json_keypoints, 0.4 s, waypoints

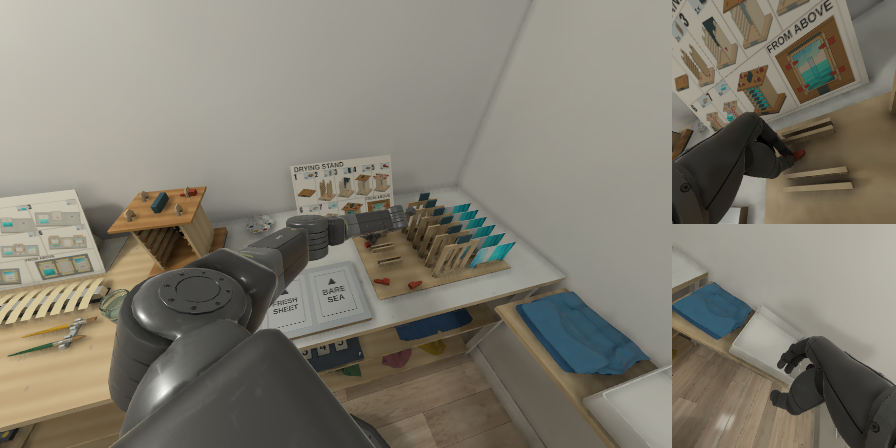R 416 -310 265, 0 0 -100, 83 -56 0, 34, tips 14 22 125, 23 71 125, 6 71 126, -10 40 66, -21 39 60. L 585 409 30, 1 0 -100, -21 -98 0, 0, tips 15 -39 125, 17 -50 125, 6 -43 72, -10 -40 64, -21 -40 57. Base. Head 46 42. Camera 51 60 676, 52 53 -67, 72 -70 0
{"right": {"points": [416.2, -310.8, 385.2, 394.1, -295.4, 265.2, 438.8, -325.4, 265.2], "thumb": [14.5, 22.3, 124.5], "index": [23.5, 71.2, 125.4], "middle": [6.1, 71.2, 125.6], "ring": [-10.1, 40.1, 65.8], "little": [-21.1, 38.8, 59.8]}, "left": {"points": [584.8, 409.9, 150.4, 583.4, 399.7, 30.4, 587.5, 419.2, 30.4], "thumb": [15.0, -38.8, 125.0], "index": [17.1, -50.2, 125.2], "middle": [6.4, -43.4, 72.0], "ring": [-10.1, -40.0, 63.7], "little": [-21.4, -39.5, 57.4]}, "base": [0.0, 0.0, 0.000], "head": [0.798, 0.728]}

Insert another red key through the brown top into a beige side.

{"right": {"points": [416.1, -311.0, 385.1, 393.8, -295.5, 265.1, 438.8, -325.7, 265.1], "thumb": [14.6, 22.3, 124.6], "index": [23.4, 71.1, 125.4], "middle": [5.6, 71.6, 125.6], "ring": [-10.1, 40.2, 65.5], "little": [-20.9, 39.2, 59.7]}, "left": {"points": [572.2, 417.2, 156.6, 570.5, 406.9, 36.6, 574.6, 426.5, 36.5], "thumb": [15.1, -43.7, 124.1], "index": [17.0, -51.2, 125.1], "middle": [6.4, -43.4, 74.0], "ring": [-9.6, -40.0, 65.2], "little": [-21.1, -39.0, 58.9]}, "base": [-0.1, 0.1, 0.000], "head": [0.795, 0.728]}
